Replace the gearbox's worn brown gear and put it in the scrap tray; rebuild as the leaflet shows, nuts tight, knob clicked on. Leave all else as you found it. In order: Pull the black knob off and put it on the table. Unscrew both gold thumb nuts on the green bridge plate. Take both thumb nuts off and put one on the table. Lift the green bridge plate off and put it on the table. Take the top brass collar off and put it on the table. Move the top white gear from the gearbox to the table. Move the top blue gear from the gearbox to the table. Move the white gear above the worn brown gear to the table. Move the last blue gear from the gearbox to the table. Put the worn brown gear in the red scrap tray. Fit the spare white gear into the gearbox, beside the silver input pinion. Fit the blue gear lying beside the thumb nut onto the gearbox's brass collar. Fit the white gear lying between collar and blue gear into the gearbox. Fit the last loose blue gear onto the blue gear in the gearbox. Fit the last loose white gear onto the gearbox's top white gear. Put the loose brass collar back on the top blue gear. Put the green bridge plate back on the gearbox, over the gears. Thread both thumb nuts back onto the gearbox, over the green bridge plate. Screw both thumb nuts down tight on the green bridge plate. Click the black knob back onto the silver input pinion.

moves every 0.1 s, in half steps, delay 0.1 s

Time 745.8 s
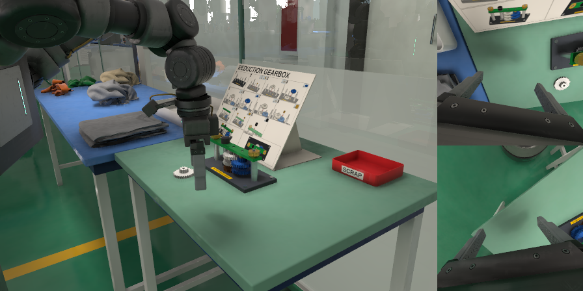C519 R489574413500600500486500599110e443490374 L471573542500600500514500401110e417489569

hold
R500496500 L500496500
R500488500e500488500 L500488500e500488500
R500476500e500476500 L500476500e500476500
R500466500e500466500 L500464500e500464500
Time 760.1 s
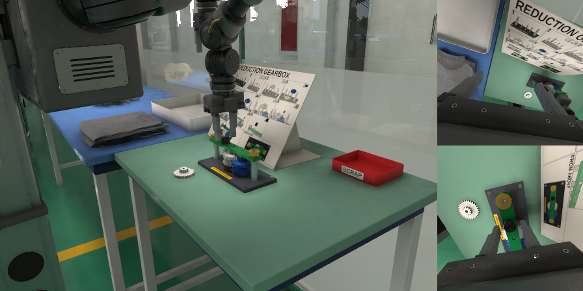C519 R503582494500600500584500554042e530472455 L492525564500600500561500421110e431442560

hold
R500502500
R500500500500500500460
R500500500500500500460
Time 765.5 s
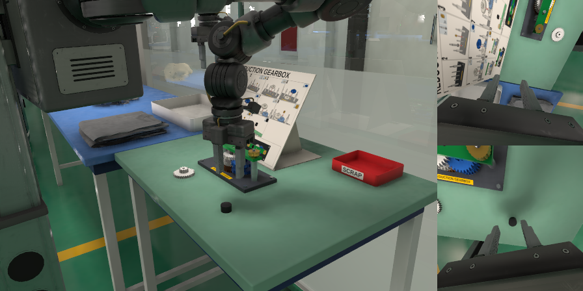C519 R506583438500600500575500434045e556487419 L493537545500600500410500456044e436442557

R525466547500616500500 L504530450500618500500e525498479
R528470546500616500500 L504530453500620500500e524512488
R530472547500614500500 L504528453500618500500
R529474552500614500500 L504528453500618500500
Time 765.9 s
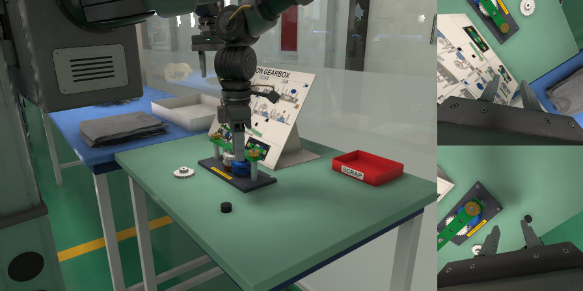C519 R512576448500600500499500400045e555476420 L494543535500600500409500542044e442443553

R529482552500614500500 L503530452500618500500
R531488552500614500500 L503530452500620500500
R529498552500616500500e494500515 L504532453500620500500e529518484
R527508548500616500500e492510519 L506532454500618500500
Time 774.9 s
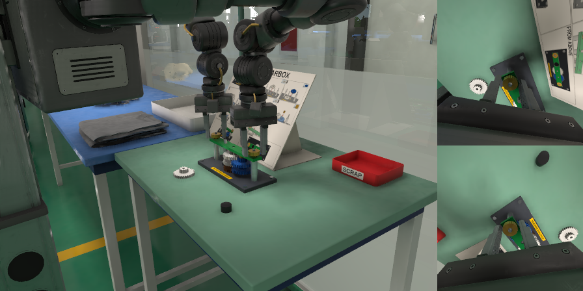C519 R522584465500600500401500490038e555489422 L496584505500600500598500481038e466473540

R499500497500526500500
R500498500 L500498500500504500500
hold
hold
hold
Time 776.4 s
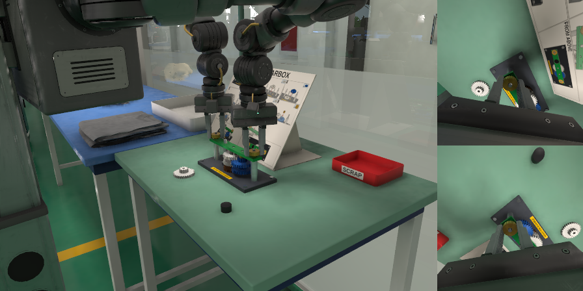C519 R522584465500600500403500477028e555487423 L496584506500600500600500495028e465475542

R500500500500382500500 L501496498500382500500
R500500500500380500500 L501496498500382500500e494518512
R500500500500380500500 L501496498500382500500
R500500500500380500500e495480509 L501496498498380499500
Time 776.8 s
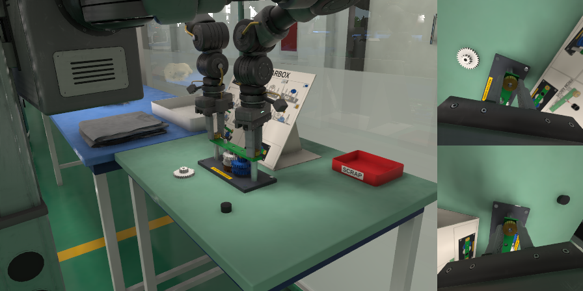C519 R522584465500600500455500411028e554484424 L496584506500600500568500573028e464480544

R500500500500382500500 L500496500498380499500
R500500500500380500500 L500496500500380500500
R500500500500380500500e495480509 L500496500500380500500
R500500500501380498500 L500496500500380500500
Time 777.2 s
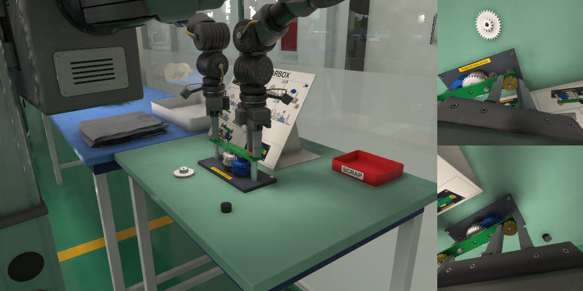C519 R522584465499600500540500408028e553481425 L496584506500600500487500599028e462486547

R500500500501380498500 L500496500500380500500
R500500500500380500500 L500496500500380500500e499502502
R500500500500380500500 L500496500500380500500e497490501
R500500500500382500500e500498500 L500496500500382500500
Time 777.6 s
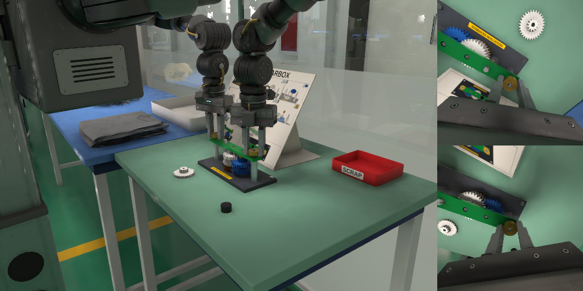C519 R522584465500600500596500473028e552477427 L496584505500600500415500553028e461489548

R500500500500380500500 L500496500500380500500e500494500
R500500500500380500500 L500496500500382500500
R500500500500380500500e499498502 L500496500500380500500e498494499
R500500500500380500500e505508496 L500496500500380500500e500488500
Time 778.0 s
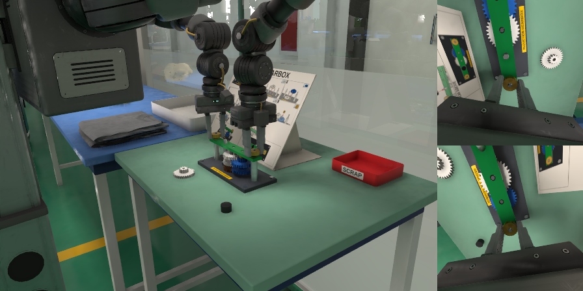C519 R522584465500600500583500556028e551476428 L496584505500600500405500470028e461490548

R500500500500382500500 L500496500500382500500
R500500500500380500500e499496502 L500496500500380500500e499496502
R500500500500380500500e494484508 L500496500500380500500e499492497
R500500500500390500510 L500496500500390500510
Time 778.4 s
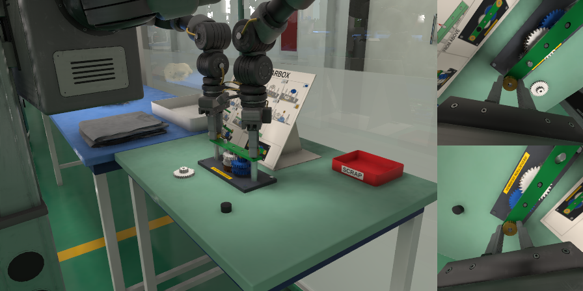C519 R522584465500600500509500600028e552476428 L496584505500600500463500407028e461489548

R500500500500430500500 L500496500500430500500
R500500500500474500500 L497496501500474500500
hold
L500500500
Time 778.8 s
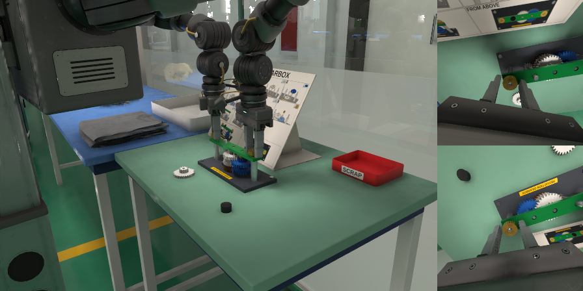C519 R522584465500600500457500590038e550474429 L496583506500600500515500401038e461490549

hold
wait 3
L498502499
hold
hold
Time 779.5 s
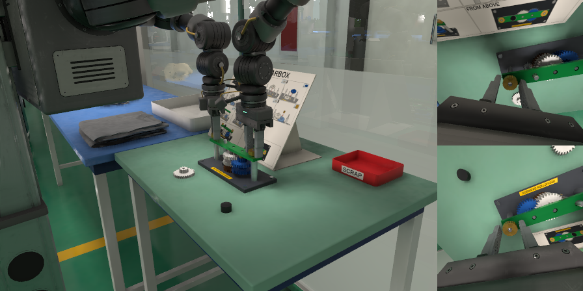C519 R522584465500600500458500591038e550474429 L496584506500600500515500401038e461490549

hold
R500498500500548500500 L500500500500548500500
R500498500500596500500 L500500500500596500500e507478495
R501500498500616500500 L500498500500616500500
R500500500500620500500e506514492 L501498498500620500500
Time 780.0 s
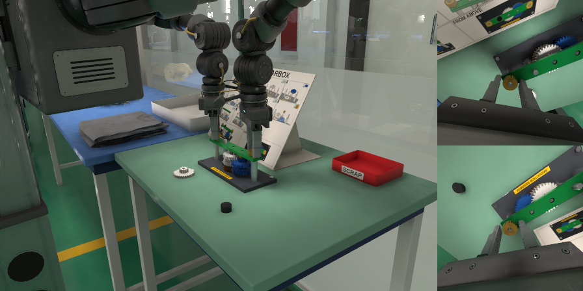C519 R522583465500600500490500600038e551475428 L496584506500600500481500402038e461488548

R500500500500620500500 L501500498500620500500
R500500500500620500500 L498500499501620498500
R500500500501618498500 L499500502501618498500e505474491
R500500500501618498500e502514496 L500500500500618500500
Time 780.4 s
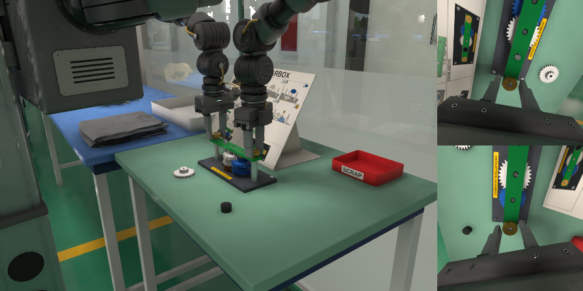C519 R522583465499600500571501571038e553479426 L496584505500600500412500452038e463484546

R498500499500620500500 L500498500502620501500
R500498500500620500500 L500498500500620500500
R500500500500620500500 L500500500500620500500e507474486
R500500500500618500500 L500500500500618500500
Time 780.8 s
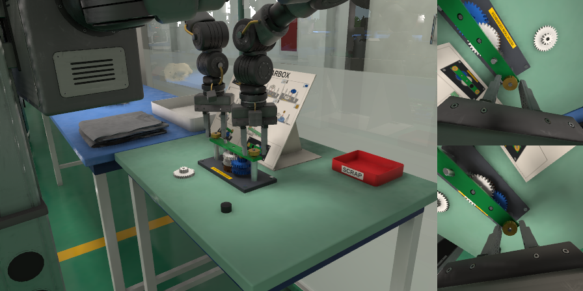C519 R522583465500600500600500491038e554482425 L496584505500600500407500537038e464478544

R500500500500618500500e503512495 L500498500500618500500
R498500499500620500500 L498500499500620500500
R498500499500620500500 L500500500500620500500e503492495
R500500500500620500500 L500500500500620500500
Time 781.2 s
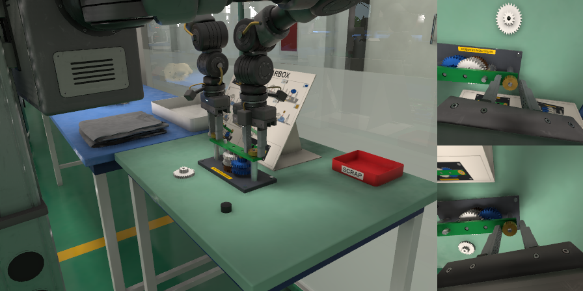C519 R522583465500600500557500418038e554485423 L496584505500600500468500595038e466473540

R502500501500620500500 L499500502500620500500e499500502
R500500500500620500500 L498500499500620500500
R500500500500618500500e500510500 L500500500500618500500e497504505
R497500501500618500500e498490508 L500498500500618500500
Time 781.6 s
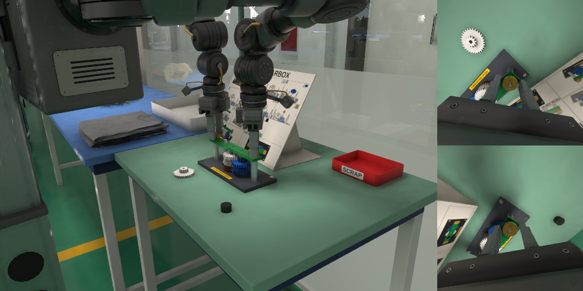C519 R522583465500600500473500404038e555489422 L496584506500600500553500585038e466472540

R497500501500620500500e496488507 L500500500500618500500e498502504
R497498501500620500500 L500500500500620500500
R501500498500620500500 L500500500500620500500e498502504
R501500498500610500462e501502498 L500498500500610500462e498502504
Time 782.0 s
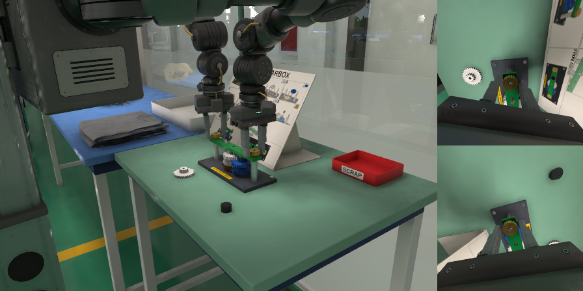C519 R521583466500600500409500460038e555488422 L496584506500600500599500513038e466472540

R500500500500572500500 L500500500500572500500
L500500500500528500500
R501500503500504500500
hold
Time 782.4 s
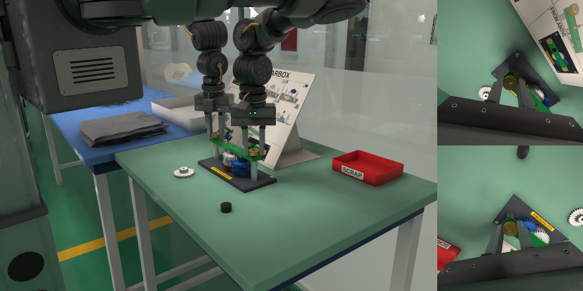C519 R522584465500600500401500511028e555489422 L496583506500600500592500461028e466472540

hold
R501500503500450500500e500488504 L500500500500450500500
R501500503500402500500 L500500500500402500500
R501500503500380500500 L500500500500382500500
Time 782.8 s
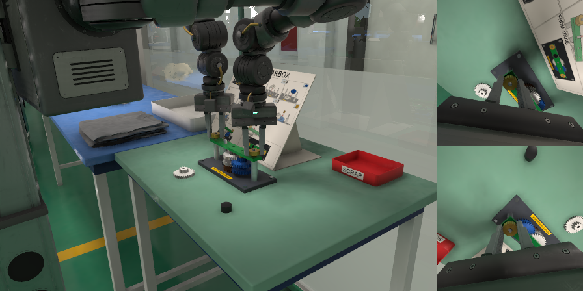C519 R522584465500600500401500489028e555488423 L496583506500600500599500483028e466473541

R499500502500378500500e500482504 L500500500500380500500
R499500502500380500500 L500500500498382499500
R499500502500378500500 L500500500498380499500
R499500502500380500500e496480507 L500500500500380500500
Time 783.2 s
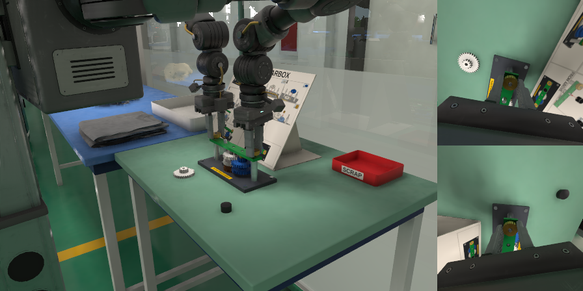C519 R522583465500600500445500416028e554485424 L496583506500600500576500565028e464478544

R499500502500380500500 L500500500500380500500
R498500499500380500500 L500500500500380500500
R498500499500380500500 L500500500500380500500e495520509
R498500499500380500500 L500500500500380500500
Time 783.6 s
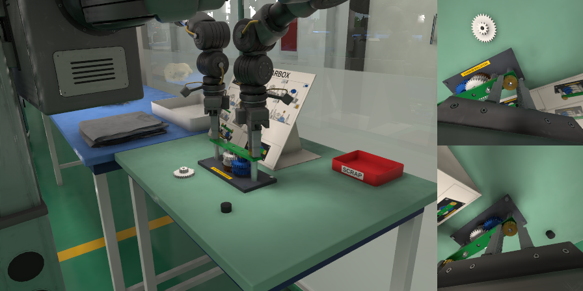C519 R522583465500600500530500405028e554481425 L496583506500600500498500600028e463484547

R498500499500380500500e492482511 L500500500500380500500
R498500499498380499500 L500500500501382498500
R499500497498380499500e496490507 L500500500501380498500e499502502
R499500497500382500500e493484510 L500500500500382500500e499494497
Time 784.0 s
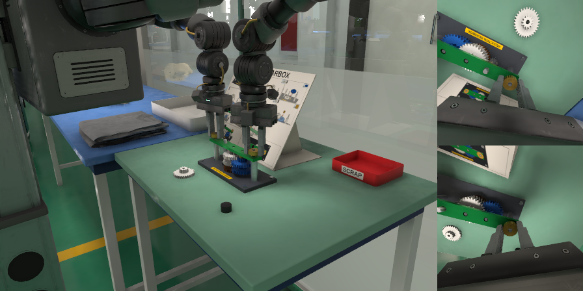C519 R522583466500600500593500463028e552478427 L496583506500600500422500563028e461489548

R501500498500380500500 L500500500500380500500e500500500
R501500498500380500500e500500500 L500500500500380500500e501498503
R501500498498382499500 L500500500500382500500
R501500498500382500500 L500500500500380500500e496498503
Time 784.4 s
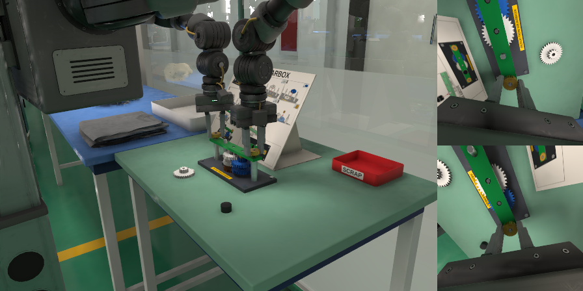C519 R521583466500600500588500547028e552475428 L496583506500600500402500480028e462489548

R501500498500380500500e501502498 L500500500498380499500e500494500
R503500499501380498500e506510492 L500500500500380500500
R503500499501380498500e506508492 L500500500500380500500e500498500
R503500499501380498500e495488506 L500500500500380500500
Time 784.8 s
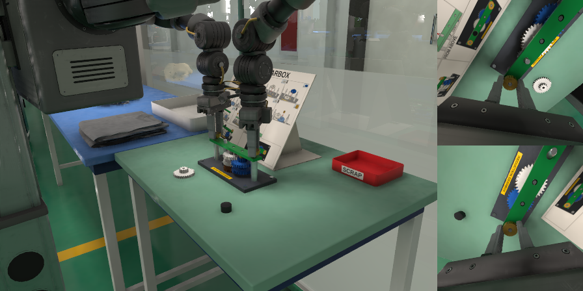C519 R521583465499600500520500598028e552476427 L496583506500600500453500412028e461489548

R503500499501388498510 L500500500500388500510e499510502
R503500499500428500500 L500500500500428500500
hold
L501500498500496500500
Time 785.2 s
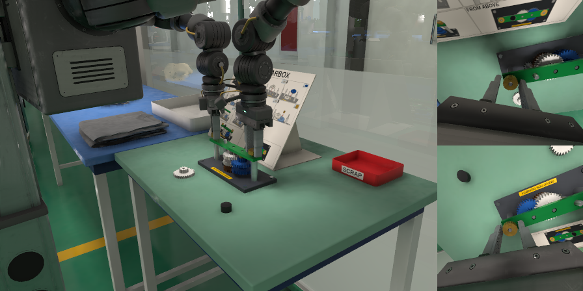C519 R522583465499600500457500590038e551474429 L496583506500600500515500401038e461490548

R500498500501500498500
hold
hold
hold
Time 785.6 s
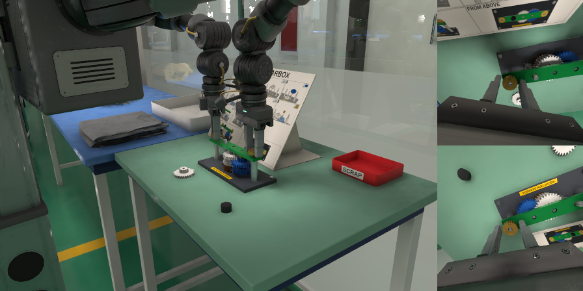C519 R522583465500600500457500590038e551474429 L496583505500600500516500401038e461490548

hold
R501500498500550500500 L500500500500550500500
R500500500500598500500 L500500500500598500500
R499500502500618500500 L498498499500618500500e505474494
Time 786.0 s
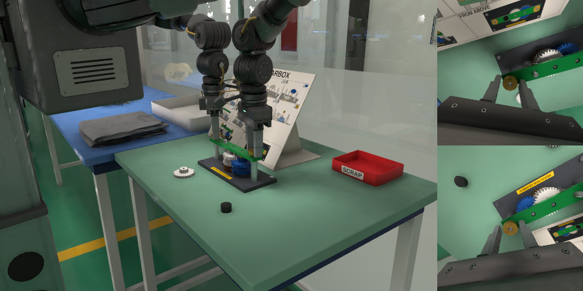C519 R522583465500600500480500598038e551474428 L496583506500600500491500400038e461490548

R500500500500618500500 L498500499500618500500
R500500500500620500500 L500500500500620500500
R500500500500620500500e506514489 L500500500500620500500e508474493
R500500500500620500500 L500498500500620500500
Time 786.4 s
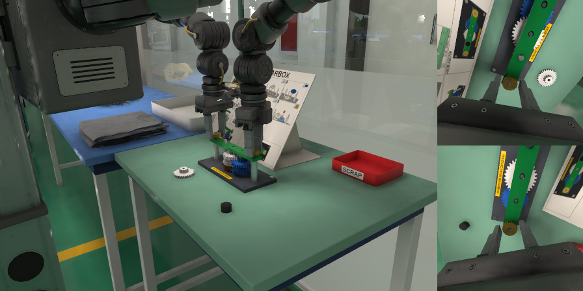C519 R522583465500600500562500578038e553478426 L496583505500600500418500442038e462485547

R498500499500618500500 L500498500500618500500
R498500499500620500500e506514492 L500500500500620500500e507472488
R500500500500620500500 L500500500500620500500
R500500500500620500500 L500500500500620500500
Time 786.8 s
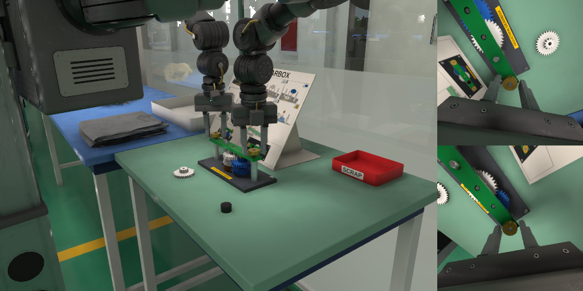C519 R522583465500600500600500502038e554481425 L496583506500600500404500526038e464479544

R500500500500620500500 L498500499500620500500e507476486
R500500500500618500500 L500498500500620500500
R500500500500618500500e501510498 L500498500500618500500e503486490
R500500500500618500500 L500500500500618500500
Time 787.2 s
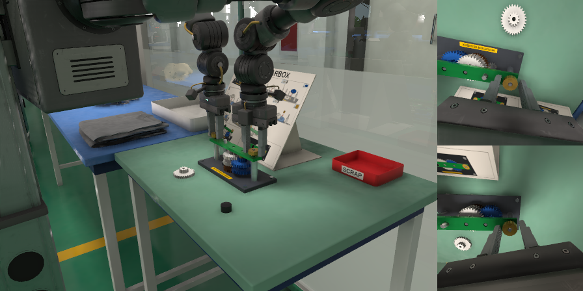C519 R522583465499600500566500424038e555485423 L496583505500600500459500591038e465474541

R500498500498620499500 L500500500500618500500
R500498500498620499500 L500498500500618500500e500494500
R498502499500620500500 L500500500500620500500
R498502499500618500500e500502500 L500500500498620499500e497502505
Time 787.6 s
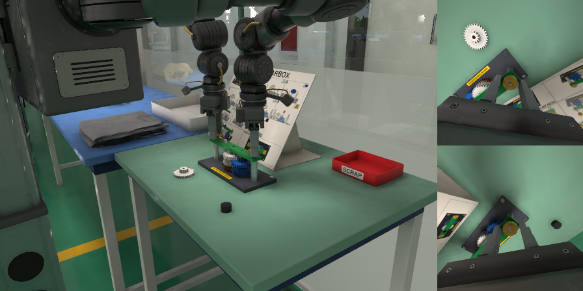C519 R522583465500600500483500401038e555488422 L496583505500600500544500590038e466472540

R500500500500620500500e497488505 L500500500500620500500e498502504
R499498502500618500500 L497500501500618500500e499502502
R500500500500620500500 L498500499500620500500e500500500
R501500498500618500500e500502500 L500500500500618500500e499500502
